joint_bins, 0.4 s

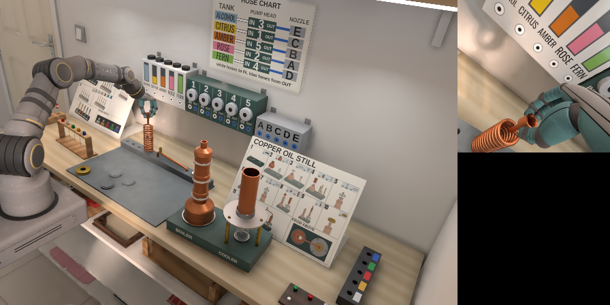R joints -34 49 -27 65 1 36 32, 653 163 976, 1 0 -100, 98 -18 1, 13, tips 13 27 105, 20 54 105, 5 52 105. Torso joints 572. Base. Camera -276 -867 1590, 73 48 -49, 59 -81 9

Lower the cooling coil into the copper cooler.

129 122 128 124 127 137 125 0 128 128 128 128 128 128 128 128 128 128 128 128 128
